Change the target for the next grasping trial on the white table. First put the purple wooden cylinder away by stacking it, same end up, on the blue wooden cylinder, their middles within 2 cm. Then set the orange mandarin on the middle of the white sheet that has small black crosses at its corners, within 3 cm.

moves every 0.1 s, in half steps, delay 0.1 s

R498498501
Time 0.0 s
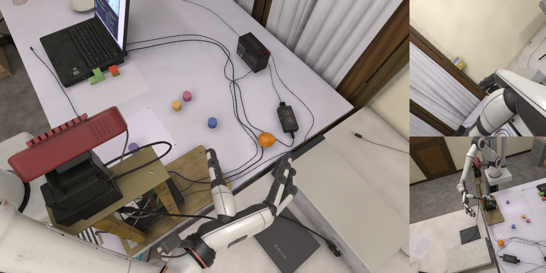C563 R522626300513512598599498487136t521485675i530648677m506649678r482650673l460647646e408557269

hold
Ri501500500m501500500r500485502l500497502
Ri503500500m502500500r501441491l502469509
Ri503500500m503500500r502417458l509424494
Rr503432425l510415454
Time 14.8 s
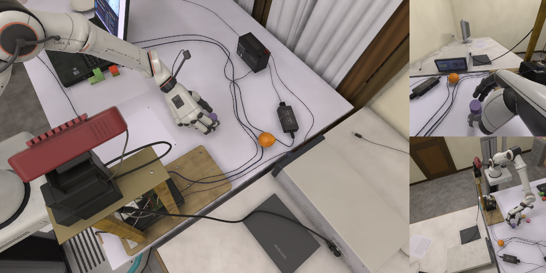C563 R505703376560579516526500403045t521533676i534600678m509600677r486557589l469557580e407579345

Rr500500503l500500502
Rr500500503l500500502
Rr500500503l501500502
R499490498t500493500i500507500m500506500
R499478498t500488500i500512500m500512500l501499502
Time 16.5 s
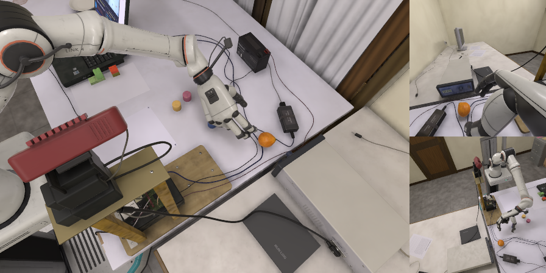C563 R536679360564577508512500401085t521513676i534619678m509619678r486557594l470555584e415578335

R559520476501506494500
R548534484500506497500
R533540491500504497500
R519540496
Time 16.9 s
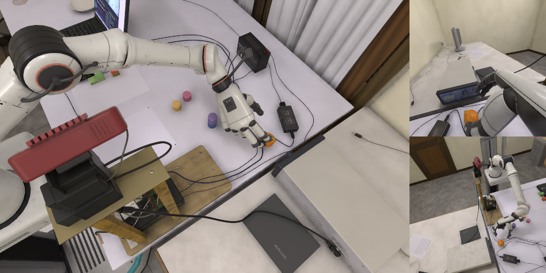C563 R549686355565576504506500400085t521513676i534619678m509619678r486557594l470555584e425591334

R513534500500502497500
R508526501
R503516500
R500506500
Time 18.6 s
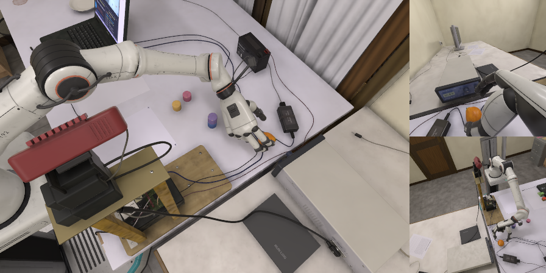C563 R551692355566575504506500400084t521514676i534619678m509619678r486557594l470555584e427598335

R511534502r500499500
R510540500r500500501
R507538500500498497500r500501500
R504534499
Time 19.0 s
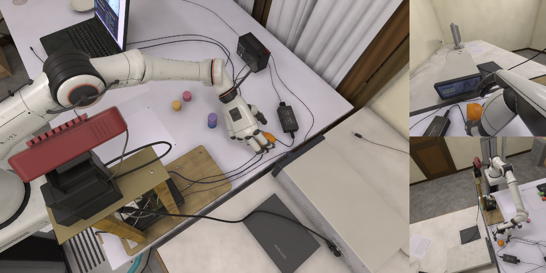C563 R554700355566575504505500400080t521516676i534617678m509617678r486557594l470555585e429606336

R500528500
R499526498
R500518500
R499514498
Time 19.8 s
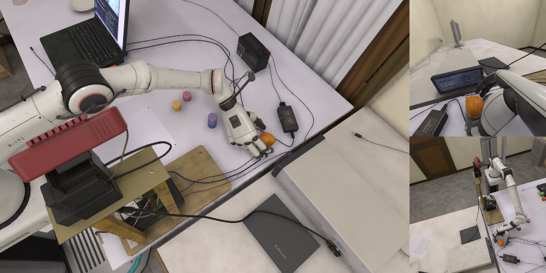C563 R555709355567575504506500400080t521516676i534617678m509617678r486557594l470555585e431612337

Rt500509500i500491500m500492500
Rt500512500i500488500m500488500
Rt500511500i500488500m500488500
Rt500499500i499500500m500500501
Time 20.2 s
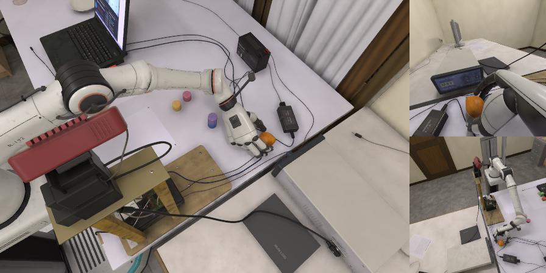C563 R555709355567575504506500400057t521527676i534605678m509606678r486557594l470555585e431613337

Rt500504500i499499500m500499500r500500498l500500499
Rt501510499i499496500m500497499r500500496l501500496
Rt501515498i500491499m500492498r500500496
Rr500500496l501501496
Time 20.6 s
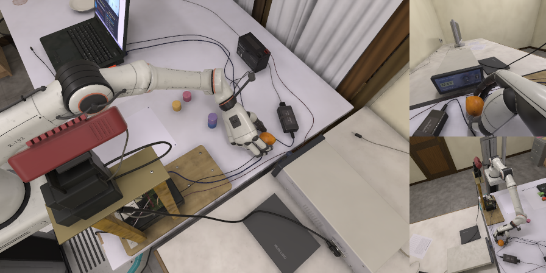C563 R555709355566575504506500400054t522530676i533605678m509605678r486557590l470556581e431613337

Rt501514497i500491498m500492498r500500496l501501496
Rr500500496
R497498500t501514498i499492499r500501496l500501497
Rr500501496l500501497
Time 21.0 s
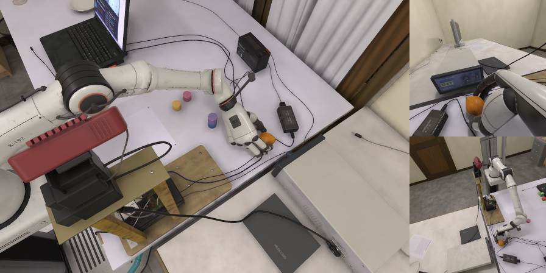C563 R555709355566575504506500400051t521530676i534603678m509603677r486557586l471557578e431613337

hold
R499498498r499501496l500501497
R499496498
R499482498
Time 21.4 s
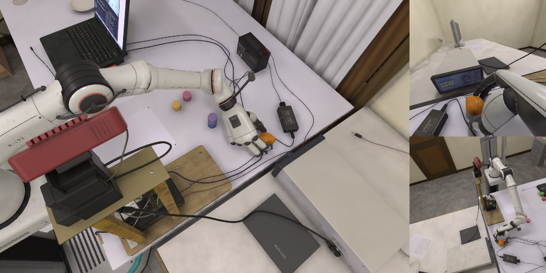C563 R555709356566575504506500400051t521530676i534603678m509603677r486558581l469558573e431612337

R499462498r500502499l500501499
R492442499
R479434498
R456436498r499502499
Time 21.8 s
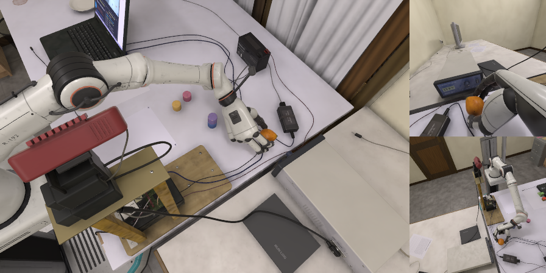C563 R553698356567574505507500400051t521530676i533603678m509603677r486560580l469559573e428602336

R430444497500498503500
R410462497500496503500
R399480495500496503500
R396496495500496503500
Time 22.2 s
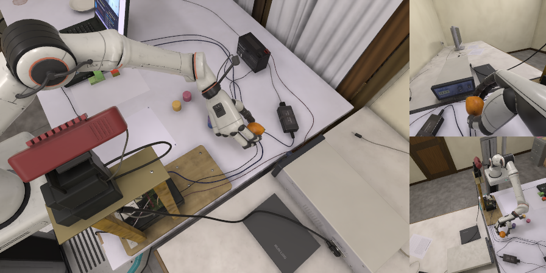C563 R538690356566575507509501400051t521530676i533603678m509603677r485561579l469559572e422586335

R395498493498496501500
R396500495498494504500
R398500496498494504500
R396500495498494504500
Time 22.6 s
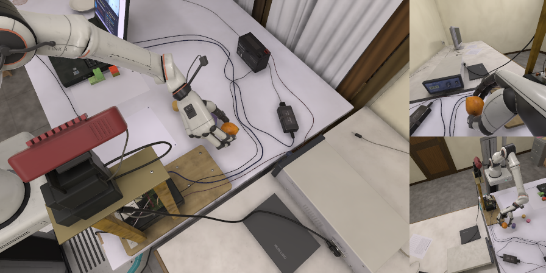C563 R513690355565575510515500401051t521530676i533603678m509603677r485561579l469559572e408570334

R395500496498494504500t503514498
R396500495500494503500
R399500495501494504500
R398500494499492506500
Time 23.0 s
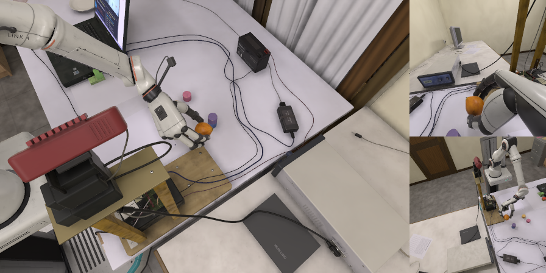C563 R490690355563576513520500402051t522530677i533603678m509603677r485561579l469559572e397561333

R396498495498492504500
R396500495498494504500
R399500495500494503500
R399500495500492503500
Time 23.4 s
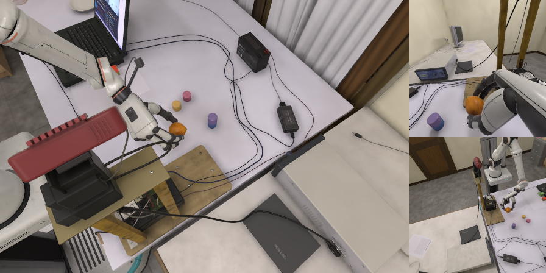C563 R467690355562577516525500403051t522530677i533603678m509603677r485561579l469559572e386554332

R399500495498494504500
R398500494499494506500
R399502495501494504500
R402504496500496503500t500514497m500495499
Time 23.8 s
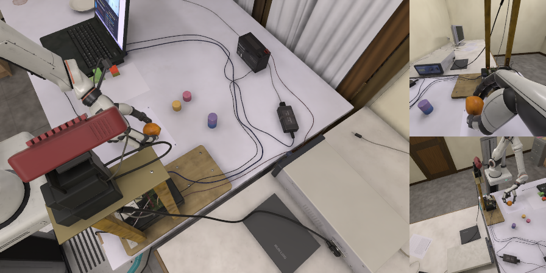C563 R447690354560578519530500405051t522530677i533603678m509603677r485561579l469559572e377551331

R408510496500496503500
R422522498
R438534497
R460542497
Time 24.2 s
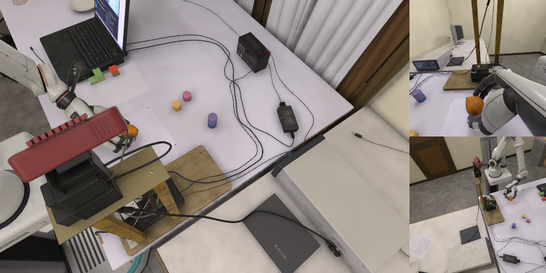C563 R428693354559578520532500405051t521531676i534603678m509603678r485561579l469559572e368550332

R478544497
R492538499
R496530498
R499516498
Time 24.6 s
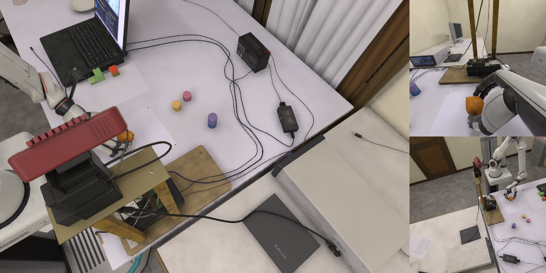C563 R424702354559579519531500405051t521531676i534603678m509603678r485561579l469559572e366555341

hold
hold
hold
Rt503514498m499494499
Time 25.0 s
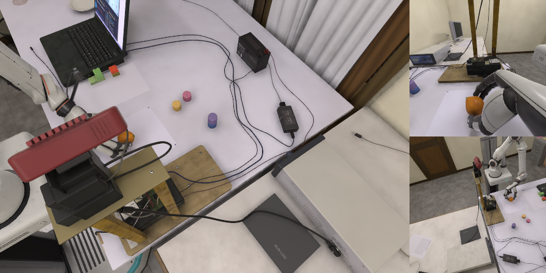C563 R424703354558579520532500405051t521531676i534603678m509603678r485561579l469559572e367557343

hold
R502500499
hold
hold
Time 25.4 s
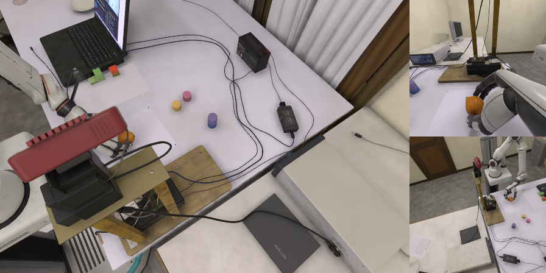C563 R424703354558579520532500405051t522531677i533603678m509603678r485561579l469559572e367557343

R500498497
hold
R499502498
R497512500t500514497
R498518501
R498518501
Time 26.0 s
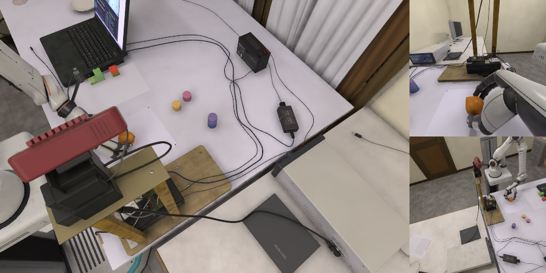C563 R424706355558579520532500405051t522531677i533603678m509603678r485561579l469559572e367559345

R497514500
R499510498
R500506497
hold
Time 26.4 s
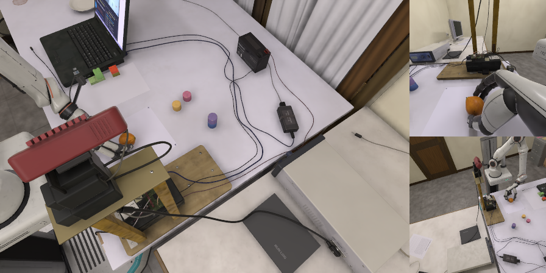C563 R423709355558579520532500405051t521531676i533603678m509603678r485561579l469559572e367561347

hold
Rt501510498i499494499m500496499
Rt500503500i500498500m500499500
Rt500499500i500501500m500501500
Rt500499500i500501500m500501500
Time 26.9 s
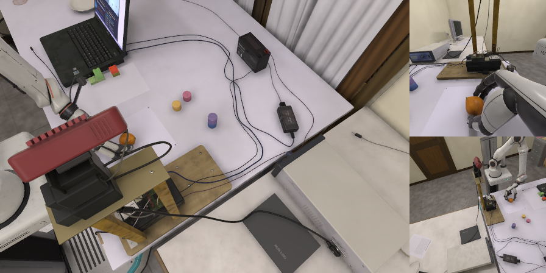C563 R423709355558579520532500405054t521529677i533604678m509604678r485561579l469559572e367561348

Rt500499500i500502500m500502500
Rt500499500i500502500m500502500
Rt500495500i500506500m500506500r500499502l500499502
Rt500493500i500506500r500500505l500500504
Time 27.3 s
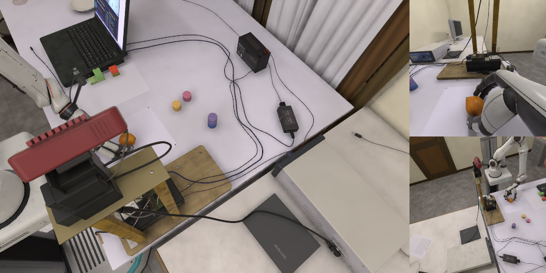C563 R423709355558579520532500405060t521526677i533607678m509608678r485561580l469559573e367561348

Rt500495500i500504500r500499506l500499505
Rt500498500i500501500r500499504l501497508
R500498500t500499500i500501500m500502500r500496506
R499486498t500493500i500507500m500507500r500498506l501499503
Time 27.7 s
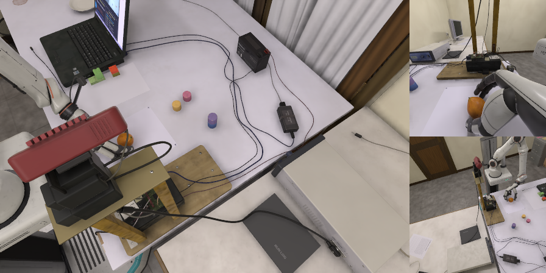C563 R423709355558579520532500405068t521521677i534611678m509612678r486559587l469556581e367561348

R499472498t500488500i500512500m500512500r500498505l501500502
R499458496t500490500r500500503l501500502
R499448498r500500503
R497436500l501499501
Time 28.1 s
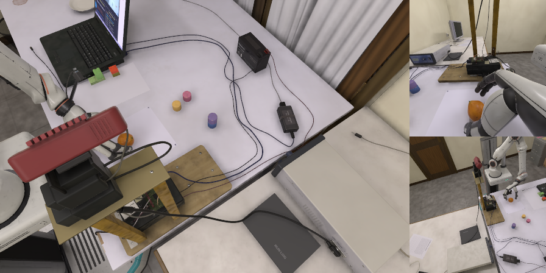C563 R423702354558579520532500405090t521511677i534623678m509623678r486557592l469556584e366556342

R498426501r500500501
R500428500
R500432503
R501444504
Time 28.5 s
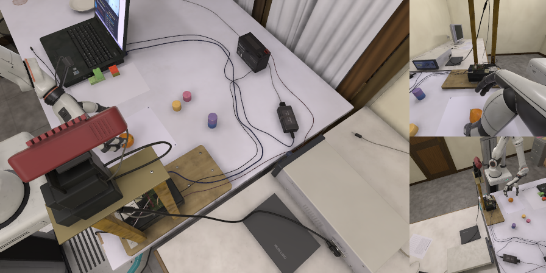C563 R422686355557579520532501405092t521510677i534623678m509623678r486557594l470555584e363547328

R501458504
R501478502
hold
hold
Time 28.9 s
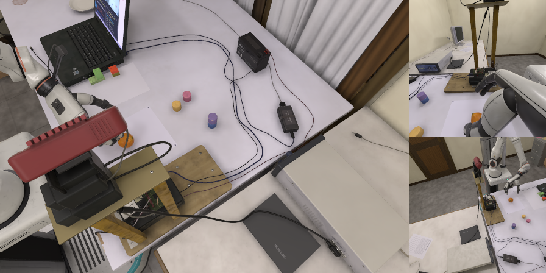C563 R422679356558579520532500405092t521510677i534623678m509623678r486557594l470555584e362543319

R502500499
hold
hold
hold
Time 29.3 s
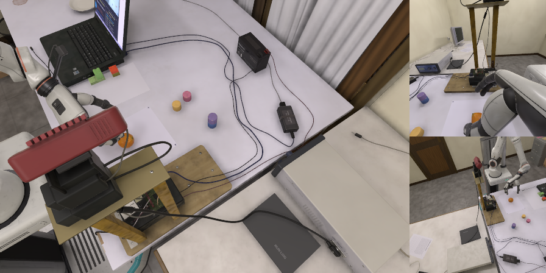C563 R422679356558579520532500405092t521510677i534623678m509623678r486557594l470555584e362544319

hold
hold
hold
hold
